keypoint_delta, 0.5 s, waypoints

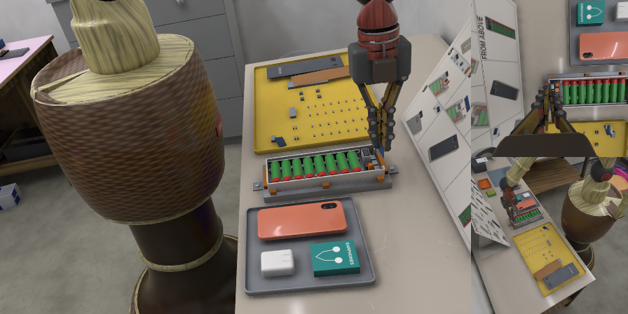R 179 467 642, 0 100 -9, -100 0 4, 1. Camera 1314, -11 58 81, 98 19 0

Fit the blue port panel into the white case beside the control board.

R502518502494501501503501501
